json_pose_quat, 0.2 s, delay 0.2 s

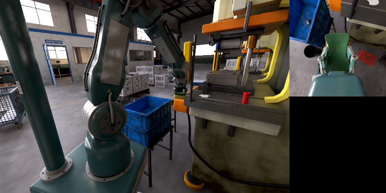R 451 -230 981, 70 -2 -72, -6 -100 -3, 43. Base. Camera -278 -226 1174, 92 28 -29, 28 -96 -4
{"arm": {"position": [0.451, -0.230, 0.981], "rotation": [0.003, -0.926, 0.033, -0.377], "gripper": 0.043}, "base": [0.000, 0.000, 0.000]}

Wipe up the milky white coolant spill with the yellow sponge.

{"arm": {"position": [0.496, -0.316, 0.981], "rotation": [0.006, -0.923, 0.052, -0.381], "gripper": 0.042}}
